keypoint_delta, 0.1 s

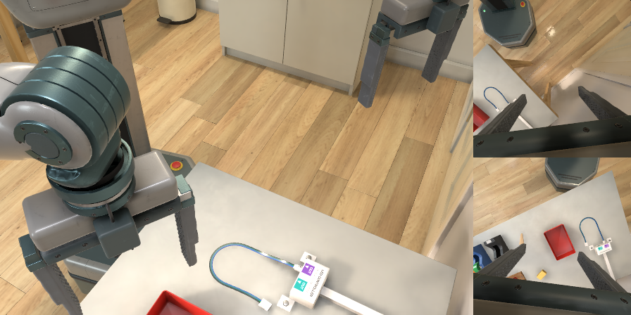R -126 467 246, 0 100 0, 88 0 47, 128. L 264 454 586, -1 100 0, 88 0 47, 128. Base. Camera 1496, -1 73 68, 100 1 0

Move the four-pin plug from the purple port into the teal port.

R499498501499500500499500501 L499498502500500500500500500 B530500500
